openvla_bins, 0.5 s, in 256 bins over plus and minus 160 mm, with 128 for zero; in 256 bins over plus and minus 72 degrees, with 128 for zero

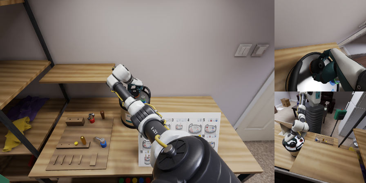R -17 6 896, -1 79 61, 77 -38 51, 52, tips 19 14 124, 23 81 125, 6 80 125, -10 43 56, -22 41 51. Base. Head -56 38. Camera 772, 0 -79 -62

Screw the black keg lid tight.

127 128 128 128 128 128 164 131 116 129 128 135 128 127 135 129 128 128 128 128 128 128 128 128 128 128 128
